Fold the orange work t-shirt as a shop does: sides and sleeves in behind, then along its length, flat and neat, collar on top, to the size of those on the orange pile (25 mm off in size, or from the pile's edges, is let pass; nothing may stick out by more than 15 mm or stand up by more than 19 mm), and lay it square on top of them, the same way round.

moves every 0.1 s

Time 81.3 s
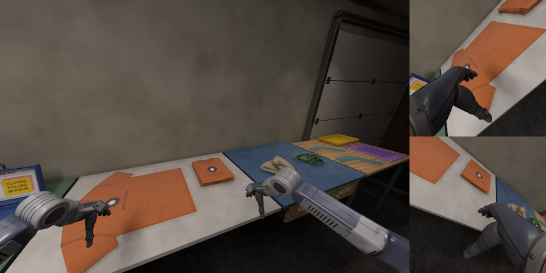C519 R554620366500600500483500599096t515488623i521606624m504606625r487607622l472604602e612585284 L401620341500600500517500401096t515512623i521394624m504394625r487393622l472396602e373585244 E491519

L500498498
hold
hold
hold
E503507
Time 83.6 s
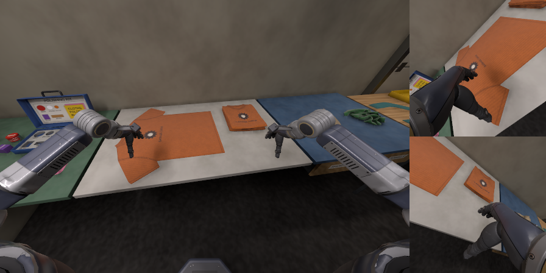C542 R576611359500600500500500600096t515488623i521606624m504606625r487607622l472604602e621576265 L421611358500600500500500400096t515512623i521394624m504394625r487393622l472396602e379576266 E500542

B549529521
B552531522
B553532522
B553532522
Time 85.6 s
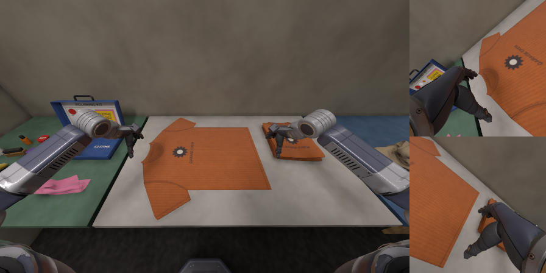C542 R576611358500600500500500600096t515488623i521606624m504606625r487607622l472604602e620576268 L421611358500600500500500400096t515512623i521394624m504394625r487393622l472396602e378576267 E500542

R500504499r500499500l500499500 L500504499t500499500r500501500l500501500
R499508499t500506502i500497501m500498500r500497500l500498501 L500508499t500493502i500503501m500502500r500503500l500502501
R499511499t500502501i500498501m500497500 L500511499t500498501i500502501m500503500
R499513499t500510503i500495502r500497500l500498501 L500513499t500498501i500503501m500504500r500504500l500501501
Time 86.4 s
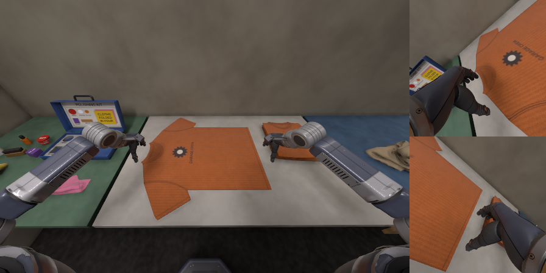C542 R575623358500600501500499600075t515507627i521595627m504599625r488600622l472600605e619582266 L421623358500600501500501400086t515501625i521402626m504399625r488400622l472400604e379583265 E500542

R500522499i500498499m500495500l500497501 L500521498i500502500m500504500l501503502e502509497
R499522499501500500500t500490497m500495500r500495500l500496502 L500522499t500498499i500504500m500505500r500505500l500504502e503511498
R499523499t500498498i500499499l500498501 L500523499501500500500t500497500i500504500m500505500l500504502e503513496
R500523499i500496500m500495500r500495500l500497501 L500523499t500495500m500505500r500505500e504512497
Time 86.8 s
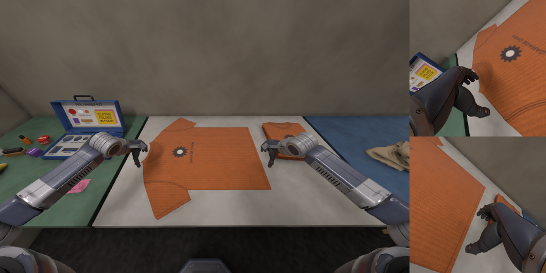C542 R575632358500600501500499600081t515498625i521595625m504594625r488595622l472596606e618587265 L421631358500600501500501400080t515501624i521406626m504404625r488405622l472403606e380587263 E500542

R499523498t500504500i500495500l501497501 L500523498i500504500m500505500l500504502
R499522499t500510501i500495501m500497500r500495500l501495502 L500523498t500490500i500504500m500503500r500504500l500505502
R499522499501500500500t501524500i500488501m500494500 L500522499t501476499i500512501m500506500r500503500
R499521499t500504500i500496500m500495500r500495500l500495502 L500521499501500500500t500496500i500504500r500505500l501504501
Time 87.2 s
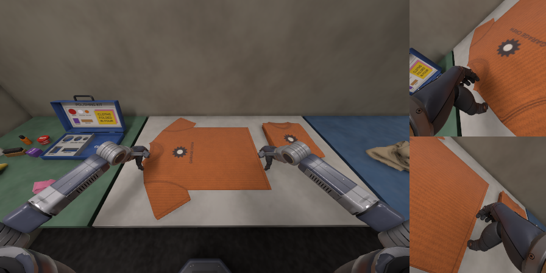C542 R575642358500600502500498600064t515509625i521587626m504590625r488589622l473592608e616593263 L421642358500600501500501400063t516489625i521412626m504409625r488410622l472409608e382593262 E500542

R499519499t500498499 L500520499i500502500m500505500l501503501
R499517499t500501499i500500499m500497500r500496500l500496500e497507499 L500518499t499508500i500500499m500503500r500504500l500504500
R499516499t500499500i500499500l499500500e497505499 L500516499t500499500i500500499m499500500e502505500
R500514499501500500500t500501500i500498500m500497500r500498500l500499500e497506499 L500513499t500488499i500503500m500501500r500503500l500502500
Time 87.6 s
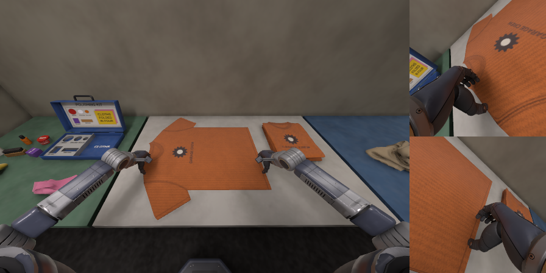C542 R574651358500600502499498600057t515512624i521584626m504584625r488585622l472588609e614596262 L421651358500600502500502400059t515489624i521415625m504414625r488415622l472414609e383597260 E500542

R500512499l500498500 L500511499t500496500m500502500
R500509499r500499500 L500509498t500489499i500509500m500506500r500501500
R500504499 L500505499t500507500i500501500m500502500l500501500
Lt500507500i500498500m500501500
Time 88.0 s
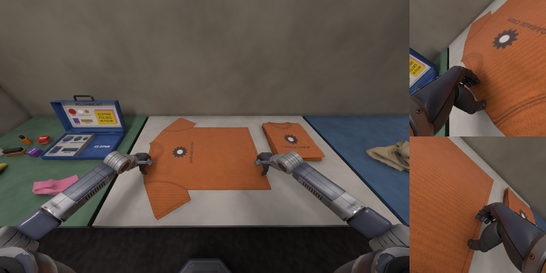C542 R574654358500600503499497600057t515511624i521583626m504583625r488584622l473585609e613598261 L421654357500600502500502400050t515484624i521420625m504418625r488417622l473415609e384599260 E500542

R500500499
hold
hold
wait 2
R500500499 L500501499
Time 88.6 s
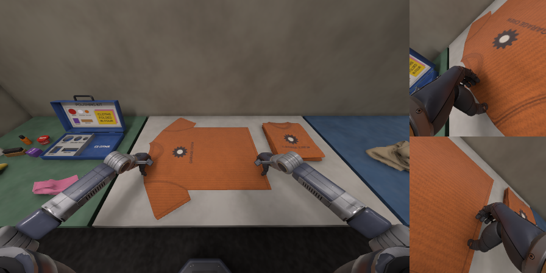C542 R574654358500600503499497600057t515511624i521583626m504583625r488584622l473585609e613599261 L421654357500600502500502400057t515489624i521417626m504417625r488417622l472415609e384599260 E500542

R500501499 L500502499
R500502499 L500503499
L500503499
L500503499
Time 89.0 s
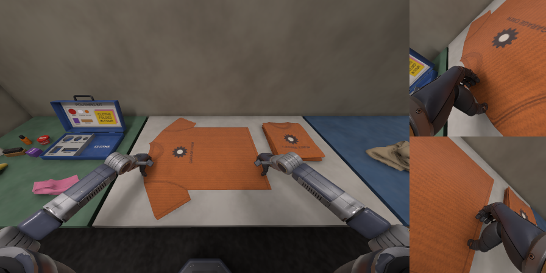C542 R574655358500600503499497600057t515511624i521583626m504583625r488584622l473585609e613599261 L421656357500600502500502400057t515489624i521417626m504417625r488417622l472415609e385599260 E500542

R500500499 L500502499
R500501499 L500502499
L500503499
R500501499 L500503499
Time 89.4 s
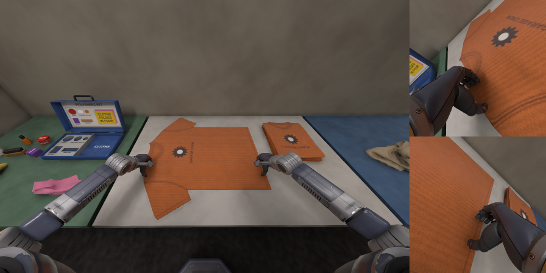C542 R574655358500600503499497600057t515511624i521583626m504583625r488584622l473585609e613599261 L421657357500600502500502400057t515489624i521417626m504417625r488417622l472415609e385600260 E500542

L500502499
R500501499 L500503499
L500503499
L500503499
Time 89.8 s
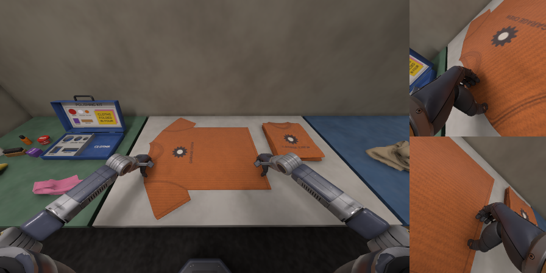C542 R574656358500600503500497600057t515511624i521583626m504583625r488584622l473585609e612600262 L421658358500600502500502400057t515489624i521417626m504417625r488417622l472415609e385600260 E500542

R499501500
Lm500499500
R500501500
L500502499t500500501
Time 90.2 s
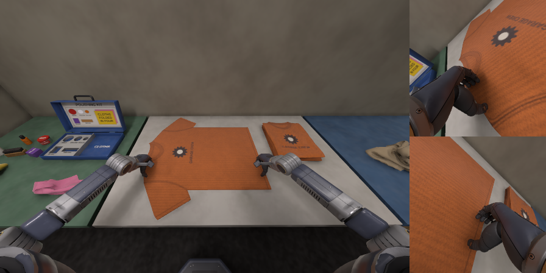C542 R574657359500600503500497600057t515511624i521583626m504583625r488584622l473585609e612600262 L421658358500600502500502400057t515490624i521417626m504417625r488417622l472415609e385600260 E500542

R499501499
hold
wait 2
Lt500497500i500502500m500501500r500506500l500505500
R500501500 Lt501492499i500505500m500502500
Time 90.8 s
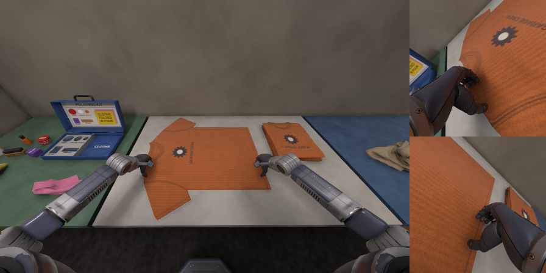C542 R574657358500600503499497600057t515511624i521583626m504583625r488584622l473585609e612600262 L421657358500600502500502400057t515489625i521417626m504417625r488418622l473416609e385600260 E500542

Lt501486498i500508499m500504499l500504500
R500501499 Lt501488499m500504500r500503500l500503500
R500501499 Lt500493499i500505499m500505500r500505500l500505500
R500502499 Lt500498500i500503500m500504500r500506500l500506500
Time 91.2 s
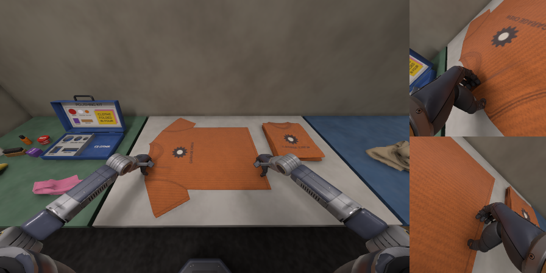C542 R574657359500600503500497600057t515511624i521583626m504583625r488584622l473585609e612600262 L421658358500600502500502400040t516478624i521424625m504422625r488424622l472422609e385600260 E500542

L500503499t500501500m500504500r500505500l500505500
R500502499t500499500 Lr500504500l500504500
R500503499 Lt500502501
Rt499499500 Ll500502500
L500504498r500501500
Lm500501500l500501500
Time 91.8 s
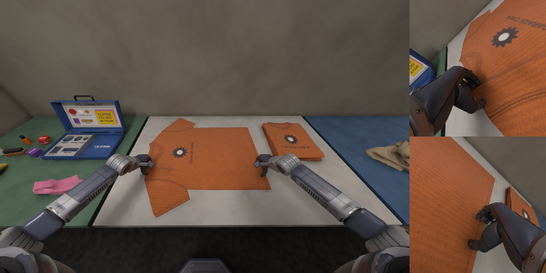C542 R574658359500600502499498600057t515511624i521583626m504583625r488584622l473585609e612600262 L421658358500600502500502400037t515478624i521426625m504425625r488431622l472429609e385601261 E500542

Rt500501500r500497500l500498500 Li500501500r500501500
Rt500509500i500496500m500498500r500494500l500495500 L500503499t500504501i500499501m500499501r500498500l500498500
Rt501517498i500491499m500495499 Lt500508501i500496501m500496501r500492500l500492500
Rt501523497i500489499m500494499l500497500 Lt500510500i500493500m500494500r500488500l501490500
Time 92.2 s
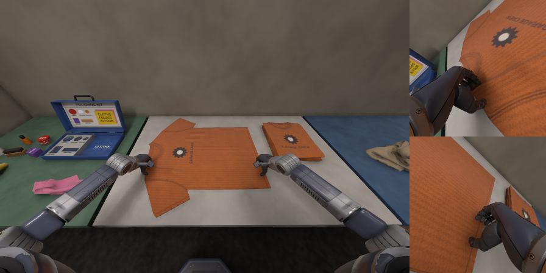C542 R574658359500600502500498600048t515517624i521579625m504581625r488579622l473581609e612600262 L421658358500600502500502400039t515479624i521425626m504424625r488428622l472426610e385600261 E500542

Rt501516497i500491499m500493499r500496500l500496500 Lt500510500i500493500m500494500r500490500l501491500
Rt500506500m500494500r500493500l500494500 Lt500509500i500494500m500495500l500494500
Rt500498501m500495500r500492500l500493500
R500502499t499496502r500494500l500494500 Lt500506500m500498500
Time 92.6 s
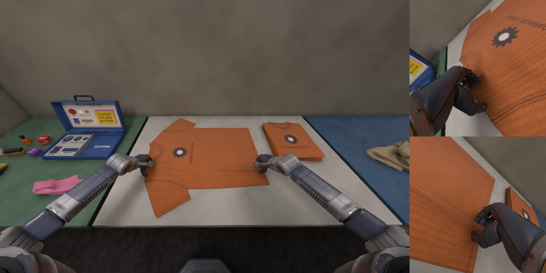C542 R574658359500600503499497600026t516531622i521571625m504573624r488571622l472573609e612600262 L421658358500600502500502400054t515487624i521418626m504418625r488418622l472416610e385600260 E500542

Rt499496501r500496500l500495500
R500503499t499495502m500498501r500497500
Ri500500501m500499501 Lt500499501i500502500m500502501r500502500l500502500
Rt500492502i500502501m500501501r500502500l500502500 Lt501487500i500506500m500503500r500504500l500505500
Rt500488501i500506500m500505500r500508500l500508500 L500504498t502474496i500512499m500506499
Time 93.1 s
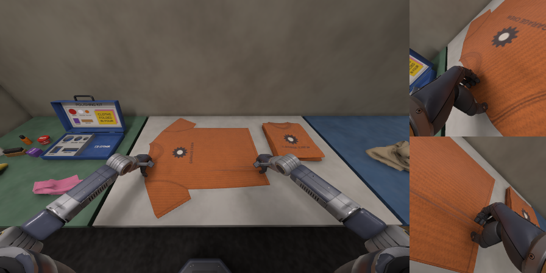C542 R574658359500600503499497600026t516530623i521571625m504572625r488568622l472570609e612601262 L421658358500600502500502400053t515487624i521420626m504419625r488420622l472419610e385600261 E500542

Rt499485501i500508500m500507500r500512500l500511500 Lt503464491i500517497m500509498r500504500l500503500
Rt499486501i500507500m500507500l500509500 L500503499t502476494m500509499r500506500l500505500
Rt500487501m500505500 Lt500495499i500507499m500507500r500508500l500508500
Rt500488501 L500502499t499507504m500504501r500509500l500509500
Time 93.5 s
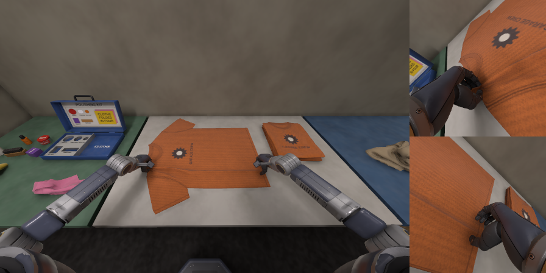C542 R574658359500600503499497600045t515519624i521579625m504580625r488579622l472581610e612600262 L421658358500600503500503400010t517457618i521434623m504430624r488427622l472425610e386601260 E500542

R501504497t500489500m500501500 L500503499t498509504i500500501r500507500l500507500
Rt500490500m500499500 Lt499508503r500505500l500505500
Li500499501m500501501r500504500l500504500
R500503498t500500501i500498500m500497500r500499500l500499500 L500504498t499505502
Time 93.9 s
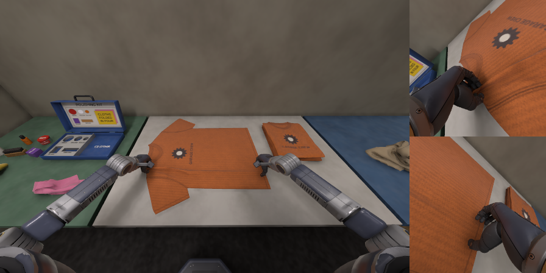C542 R574658359500600503499497600053t515511624i521579625m504580625r488580622l472581610e612600262 L421658358500600503500503400017t516465622i521435624m504432624r488435622l472433610e386601260 E500542

Rt501514500i500494500r500495500l500495500 Lt499507502i500496501m500498501r500498500l500498500
R500504499t502529495i500487498m500494499 L500504498t499513502i500491501m500493501r500491500l500491500
Rt504540489i499481496m500491498r500496500 Lt499517502i500489501m500491501r500489500l500488500
R500503500t502527492m500490498r500494500l500495500 Lt500517502i500490501m500491501r500489500l501489499
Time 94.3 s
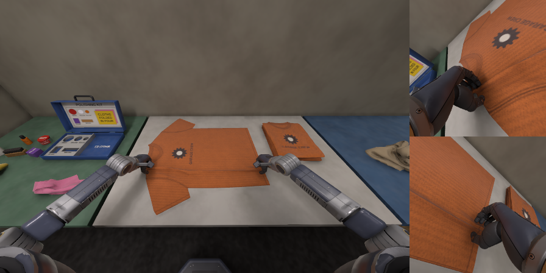C542 R574658359500600502499498600018t516537620i521567623m504574624r488575622l472577610e612600262 L421658358500600503500503400030t515472623i521428625m504427625r488428622l472426610e385601260 E500542

Rt500506499i500493499r500492500l500492500 L500504498t500516501i500493500m500494500
R500502498t499492504i500499501m500496501r500491500l500491500 Lt500514500i500495500m500495500
Rt499490505i501501502r500493500l500493500 Lt500512500l500499500
R500503499t499490504r500495500l500495500 Lt500510500i500499500m500499500
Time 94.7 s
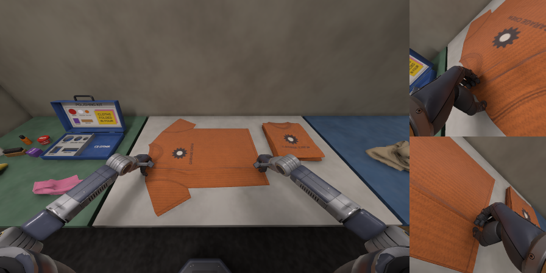C542 R574658359500600503499497600009t517540620i520562623m504567624r488565622l472567610e612601262 L421658358500600502500502400049t515485624i521421625m504420625r488422622l473420609e385601260 E500542

Rt499492503r500497500
Ri500502501m500499501r500497500l500497500 L500504499t501494500i500503500m500501500r500504500l500504500
Rt499494502i500503501 Lt501480498i500508499m500504499
Rt499493502 Lt502468494i500514498m500507499
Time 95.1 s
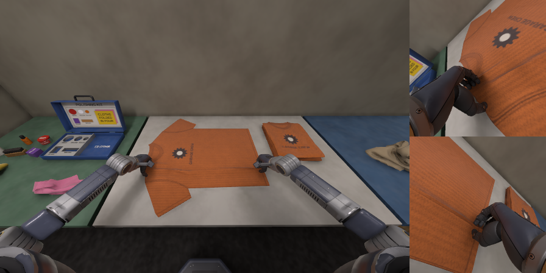C542 R574658359500600503499497600013t516536622i521562624m504566625r488561622l472563610e612601262 L421658358500600502500502400046t515483624i521423625m504421625r488425622l473423609e385600261 E500542

R500504498 Lt502470493i500514498m500508499r500502500l500502500
Lt502484495m500506499r500503500l500503500
R500504498t499492502i500505501m500502501r500503500l500503500 L500503498t500500501i500502500m500502500r500501500l500501500
Rt499487502i500510501m500507501r499510500l500510500 Lt499516505i500494501m500497501r500499500l500499500
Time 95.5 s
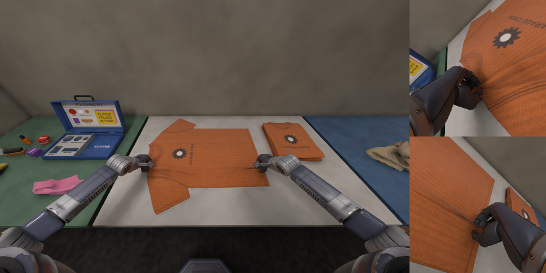C542 R574658359500600503499497600014t516535622i521562624m504566625r488561622l472563610e612601262 L421658358500600503500503400009t517456618i521435624m504430623r488427622l473425609e386601260 E500542

R500503498t499484502i500512501m500510501r500510500l500514500 Lt498524506i500490502m500495502r500497500l500497500
Rt500484502i500511501r500511500l501511500 Lt499521504i500490502m500495502r500497500l500497500
Rt500485501i500508500m499507500r500507500l501506499 Lt499514502i500491501m500495501
Rt500487501 Lt499511502i500494501m499497501
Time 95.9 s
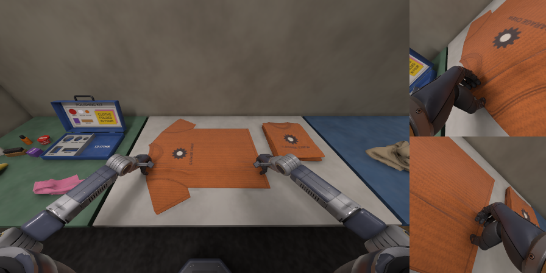C542 R574658359500600503499497600038t515523624i521576626m504576625r488574622l473577610e612601262 L421658358500600503500503400037t515477624i521425625m504425625r488424622l472422609e385601260 E500542

Rt500489501i500503500m499503500 Lt500509501i500495500m499497501
Rt500496501i500498500m500499500r500499500l500499500 Lt500503501i500498500m500499500r500502500l500502500
Rt501508500i500496500m500498500r500496500l500496500 Lt501494499i500504499m500502499r500505500l500505500
R500504498t502521496i500489499m501494499 Lt501486498i500508499m500504499
